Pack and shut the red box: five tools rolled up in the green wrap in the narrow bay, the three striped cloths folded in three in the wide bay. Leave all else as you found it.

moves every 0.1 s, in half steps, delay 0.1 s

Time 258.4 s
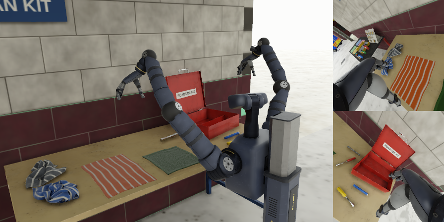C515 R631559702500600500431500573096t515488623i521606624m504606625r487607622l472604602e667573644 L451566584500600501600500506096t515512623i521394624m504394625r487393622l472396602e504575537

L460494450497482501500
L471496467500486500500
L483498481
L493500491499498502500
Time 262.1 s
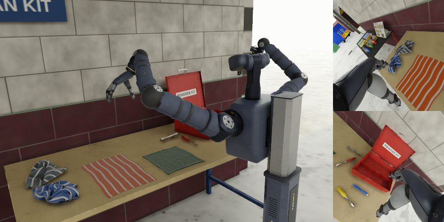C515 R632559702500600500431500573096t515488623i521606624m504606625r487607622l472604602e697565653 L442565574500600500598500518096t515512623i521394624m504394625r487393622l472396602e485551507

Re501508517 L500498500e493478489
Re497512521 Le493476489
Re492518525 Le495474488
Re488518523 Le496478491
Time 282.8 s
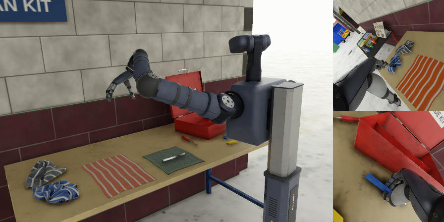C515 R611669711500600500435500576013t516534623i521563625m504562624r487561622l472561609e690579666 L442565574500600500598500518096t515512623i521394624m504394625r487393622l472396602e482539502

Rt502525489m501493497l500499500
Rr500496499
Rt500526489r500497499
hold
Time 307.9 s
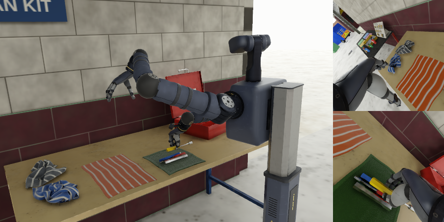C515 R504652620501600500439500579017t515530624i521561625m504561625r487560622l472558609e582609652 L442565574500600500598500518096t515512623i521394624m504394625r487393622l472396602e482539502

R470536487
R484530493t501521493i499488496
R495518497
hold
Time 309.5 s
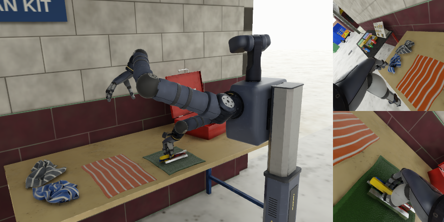C515 R496662616500600500439500579017t515530624i521562625m504561625r487560622l472558609e577610645 L442565574500600500598500518096t515512623i521394624m504394625r487393622l472396602e482539502

Rt500498500i500502500m500502500r500502500l500503500
Rt500497500i500503500m500503500r500504500l500504500
Ri500503500m500503500r500504500l500504500
Rt500499500i500503500m500504500r500506500l500508500
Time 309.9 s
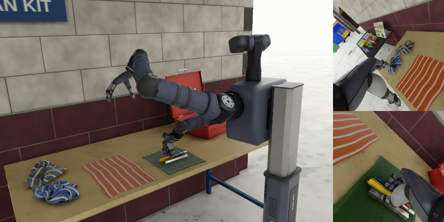C515 R496662616500600500439500579023t515527624i521565626m504564626r487563622l472561609e577610645 L442565574500600500598500518096t515512623i521394624m504394625r487393622l472396602e482539502

Rl500508500
Rr500502499
hold
hold
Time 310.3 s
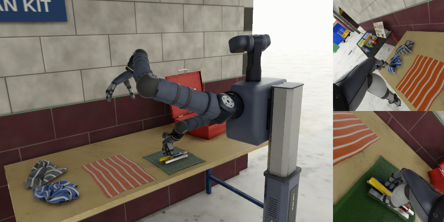C515 R496662616500600500439500579026t515526624i521567626m504567625r487568622l472569609e577610645 L442565574500600500598500518096t515512623i521394624m504394625r487393622l472396602e482539502

hold
hold
hold
R500496500i500501500r500501500l500501500
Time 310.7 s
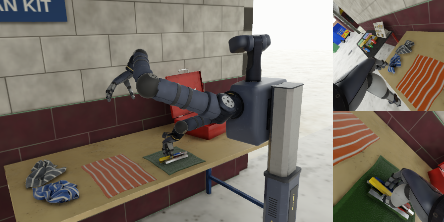C515 R496662616500600500439500579026t515526624i521567626m504568625r487568621l472570609e577610645 L442565574500600500598500518096t515512623i521394624m504394625r487393622l472396602e482539502

R500478500t500495500i500505500m500505500r500505500l500505500
R502454501
R510438506
R520432514e500456535
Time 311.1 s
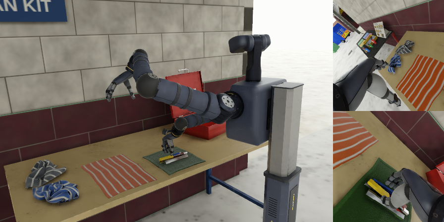C515 R497656616500600500439500579035t515522624i521571626m504572625r487572621l472574609e577608646 L442565574500600500598500518096t515512623i521394624m504394625r487393622l472396602e482539502

R539440525501498498500e512446554
R555452537e531462561
R564460545500496500500e548480561
R567462547e556486559
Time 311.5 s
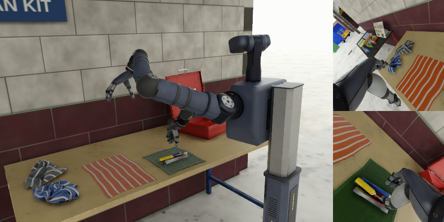C515 R506644622500600500438500578036t515521624i521572626m504572626r487573621l472574609e580600656 L442565574500600500598500518096t515512623i521394624m504394625r487393622l472396602e482539502

R568464545498496499500e558486555
R567464544499496497500e560484552
R566464546501496498500e564482549
R567464547500496500500e569478548
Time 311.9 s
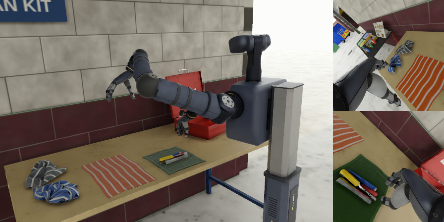C515 R521635632500600500435500576036t515521624i521572626m504572626r487573621l472574609e593596668 L442565574500600500598500518096t515512623i521394624m504394625r487393622l472396602e482539502

R568464545
R568464545499496497500
R567464547501496498500
R566466546500496500500
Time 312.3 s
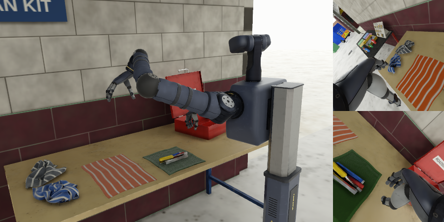C515 R536627642500600500433500574036t515521624i521572626m504572626r487573621l472574609e609592678 L442565574500600500598500518096t515512623i521394624m504394625r487393622l472396602e482539502

R560468540
R551472535
R539478528501498498500
R526486518
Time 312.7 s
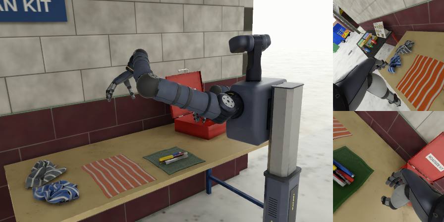C515 R548621650500600500432500573036t515521624i521572626m504572626r487573621l472574609e625588683 L442565574500600500598500518096t515512623i521394624m504394625r487393622l472396602e482539502

R514494508
Re508494502
hold
hold
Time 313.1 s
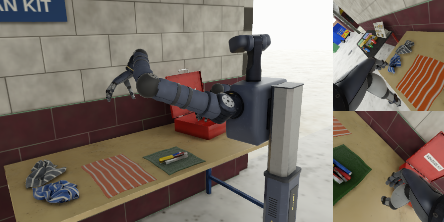C515 R551620652500600500431500573036t515521624i521572626m504572626r487573621l472574609e631587684 L442565574500600500598500518096t515512623i521394624m504394625r487393622l472396602e482539502

hold
hold
hold
R498500499
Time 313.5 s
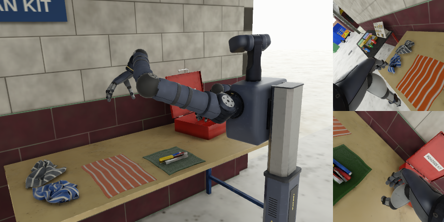C515 R551620652500600500431500573036t515521624i521572626m504572626r487573621l472574609e630586684 L442565574500600500598500518096t515512623i521394624m504394625r487393622l472396602e482539502

hold
hold
hold
B500500502
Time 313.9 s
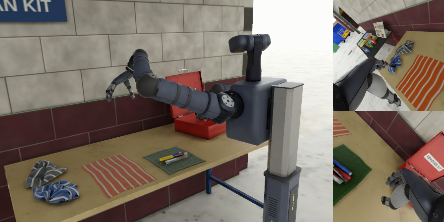C515 R551620652500600500431500573036t515521624i521572626m504572626r487573621l472574609e630586684 L442565574500600500598500518096t515512623i521394624m504394625r487393622l472396602e482539502

B500500507
B500500514
B500500522
L499500497 B500500529
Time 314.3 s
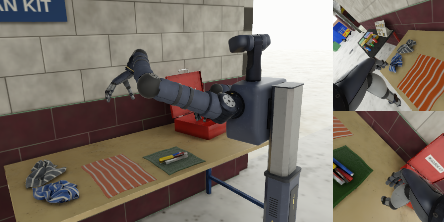C515 R548620651500600500429500571036t515521624i521572626m504572626r487573621l472574609e628586684 L442565569500600500598500521096t515512623i521394624m504394625r487393622l472396602e483539500

B500500536
R498500499 L499500497 B500500543
B500500549
L499500497 B500500554
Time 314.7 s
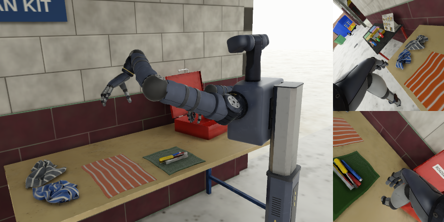C515 R537620643500600500422500562036t515521624i521572626m504572626r487573621l472574609e613586685 L441565550500600500595500532096t515512623i521394624m504394625r487393622l472396602e489539487

R499498497500498500500 B500500559
L502500497 B500500565
B500500570
B500500573
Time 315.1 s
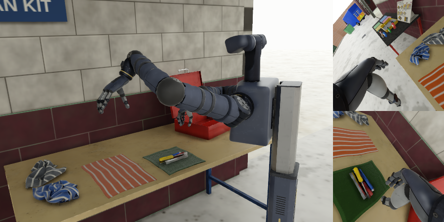C515 R521620628500600500411500546036t515521624i521572626m504572626r487573621l472574609e589586684 L444565518500600500587500549096t515512623i521394624m504394625r487393622l472396602e503539466

B500500576
R500500500 B500500579
B500500582
B500500583
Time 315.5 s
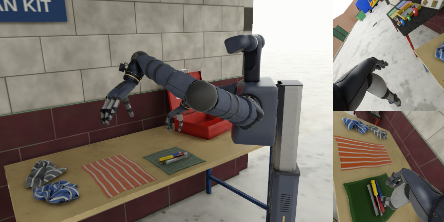C515 R505620605500600500403500524036t515521624i521572626m504572626r487573621l472574609e559586676 L456565481500600500573500568096t515512623i521394624m504394625r487393622l472396602e525539444

B500500584
B500500584
B500500583
B500500582
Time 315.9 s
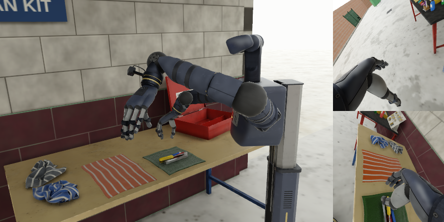C515 R495620577500600500400500498036t515521624i521572626m504572626r487573621l472574609e529586660 L479565445500600500553500585096t515512623i521394624m504394625r487393622l472396602e555539427

B500500580
B500500578
B500500574
B500500571
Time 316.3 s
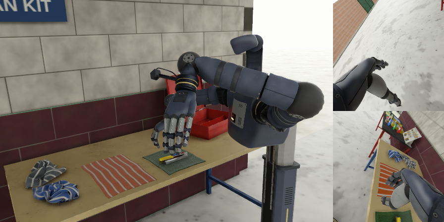C515 R492620550500600500403500474036t515521624i521572626m504572626r487573621l472574609e505586638 L508565417500600500532500595096t515512623i521394624m504394625r487393622l472396602e587539418

B500500566
B500500561
B500500556
L499498502 B500500550
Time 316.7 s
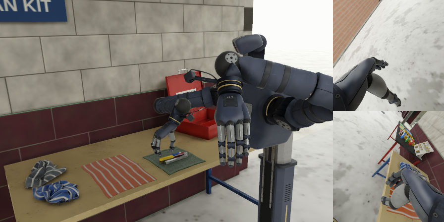C515 R495620527500600500410500456036t515521624i521572626m504572626r487573621l472574609e490586615 L537565400500600500512500599096t515512623i521394624m504394625r487393622l472396602e614539416

B500500544
R501500503 B500500537
L499500502 B500500531
B500500524
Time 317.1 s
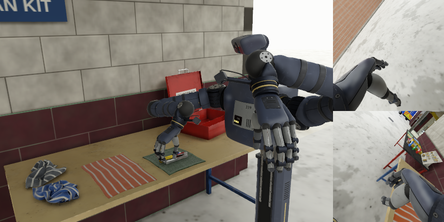C515 R499620513500600500417500445036t515521624i521572626m504572626r487573621l472574609e482586598 L557565392500600500500500600096t515512623i521394624m504394625r487393622l472396602e633539419

R499500502 L497500501 B500500516
L496500502 B500500508
B502500503
B507500500
